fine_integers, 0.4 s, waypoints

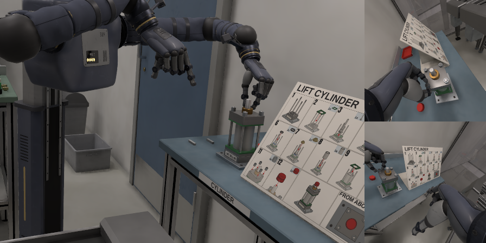R 468 -108 254, 1 26 -97, 100 -5 0, 72, tips 15 -12 123, 15 106 124, 6 44 74, -10 40 66, -21 39 60. L 593 150 171, -8 -18 -98, -93 38 1, 9, tips 15 -30 124, 15 -64 126, 7 -44 68, -10 -41 60, -22 -40 55. Base. Camera 985 -1028 427, -45 86 -26, 87 48 9
46756,-10836,25434,-21378,-20305,-2835,7183,1514,-1230,12299,1548,10552,12379,594,4354,7406,-1013,4035,6610,-2111,3865,5992,59326,15035,17102,16582,-24596,1555,860,1524,-3037,12439,1521,-6424,12575,679,-4370,6775,-996,-4121,6029,-2196,-4047,5471,0,0,0

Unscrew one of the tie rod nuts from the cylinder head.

46778,-10847,25415,-21378,-20304,-2834,7166,1492,-1200,12307,1539,10564,12396,589,4337,7468,-1021,4064,6594,-2142,3889,6056,59405,14881,16808,10430,-27499,1125,910,1511,-3066,12438,1548,-6403,12571,661,-4364,7345,-990,-3998,6591,-2162,-3968,5908,7,-1,3
